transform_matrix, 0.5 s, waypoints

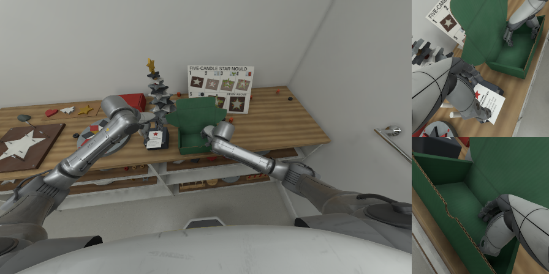R 589 -53 18, 1 0 -100, 89 45 1, 69, tips 12 8 134, 25 94 135, 6 93 135, -11 94 132. L 568 220 148, -12 7 -99, -84 53 14, 69, tips 12 -9 134, 25 -93 135, 6 -93 135, -11 -94 131. Base. Head -4 53. Camera 126 -5 692, 59 -5 -80, -8 -100 0
right matrix: -0.454 0.891 0.008 0.589 0.891 0.454 -0.003 -0.053 -0.006 0.006 -1.000 0.018; gripper: 0.069; thumb: 0.012 0.008 0.134; index: 0.025 0.094 0.135; middle: 0.006 0.093 0.135; ring: -0.011 0.094 0.132
left matrix: -0.531 -0.839 -0.119 0.568 -0.848 0.525 0.075 0.220 0.000 0.141 -0.990 0.148; gripper: 0.069; thumb: 0.012 -0.009 0.134; index: 0.025 -0.093 0.135; middle: 0.006 -0.093 0.135; ring: -0.011 -0.094 0.131
base: 0.000 0.000 0.000
head: -0.076 0.932

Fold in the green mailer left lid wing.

right matrix: -0.455 0.891 -0.001 0.588 0.891 0.455 -0.002 -0.054 -0.001 -0.002 -1.000 0.008; gripper: 0.070; thumb: 0.012 0.011 0.135; index: 0.025 0.095 0.136; middle: 0.007 0.100 0.137
left matrix: -0.532 -0.839 -0.120 0.626 -0.847 0.526 0.077 0.223 -0.001 0.142 -0.990 0.141
head: -0.074 0.931
